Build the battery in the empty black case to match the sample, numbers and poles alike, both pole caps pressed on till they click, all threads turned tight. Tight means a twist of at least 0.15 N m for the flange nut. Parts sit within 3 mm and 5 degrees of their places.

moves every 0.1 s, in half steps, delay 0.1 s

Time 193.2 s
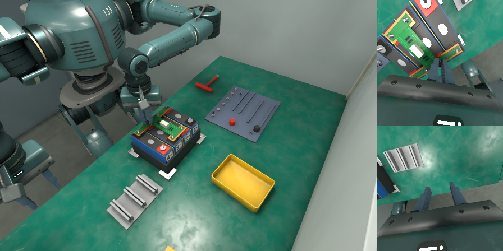C547 R417610305500600500441500419046e343567317 L462625374500600499400500505009e512571430

L500500498500566500500
hold
L500500498498504502500
hold
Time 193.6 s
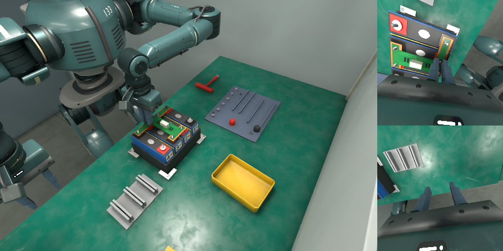C547 R417610305500600500441500419046e343567317 L462625374500600500415500553009e512571430

hold
L500500498500498500510
L500500498500498500507
hold
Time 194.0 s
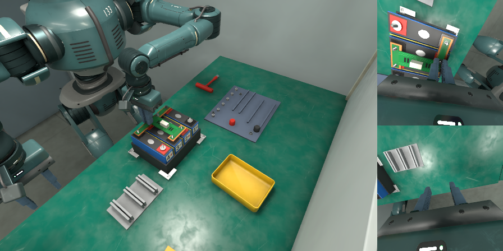C547 R417610305500600500441500419046e343567317 L462625374500600500415500553013e512572430

hold
L500500502500492500500
L500500500500452500500
L500500500500408500500
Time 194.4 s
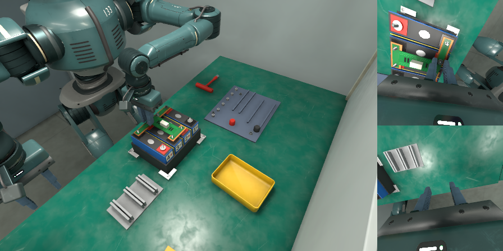C547 R417610305500600500441500419046e343567317 L462625374499600500414500550016e512572430

L500500500502390500500
L500500500502388500500
L500500500502386500500
L500500500500386500500
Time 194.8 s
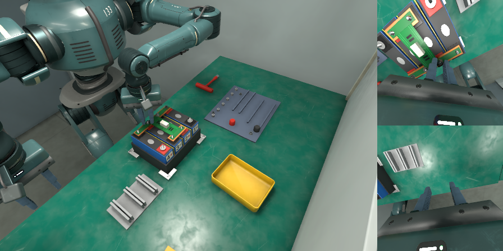C547 R417610305500600500441500419046e343567317 L462625374500600499403500476016e512572430

L500500500500386498500
L500500500502386500500
L500500500502384500500e498490498
L500502500500386500500
